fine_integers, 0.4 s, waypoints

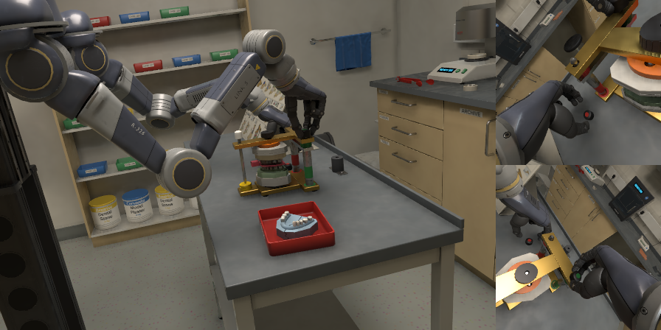R 580 -48 155, 0 0 -100, 87 49 0, 15, tips 15 32 124, 24 61 125, 7 63 125, -10 42 56, -22 42 51. L 577 132 56, 0 0 -100, -93 36 0, 43, tips 15 -18 125, 24 -76 125, 7 -76 125, -10 -40 66, -21 -39 59. Base. Camera 285 -940 393, 16 94 -31, 97 -21 -13
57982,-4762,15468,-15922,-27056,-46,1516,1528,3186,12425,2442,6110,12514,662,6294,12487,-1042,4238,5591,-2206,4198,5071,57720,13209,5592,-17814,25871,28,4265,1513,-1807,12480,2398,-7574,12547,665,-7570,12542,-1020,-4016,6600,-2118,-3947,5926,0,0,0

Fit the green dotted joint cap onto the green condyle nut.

57896,-4775,15611,-15927,-27056,-65,1652,1527,3055,12428,2443,6319,12518,663,6500,12491,-1064,4259,5580,-2164,4199,5054,57724,13216,5589,-17815,25872,34,4269,1511,-1751,12481,2395,-7578,12544,662,-7574,12538,-1028,-4005,6586,-2101,-3960,5896,-8,-15,0
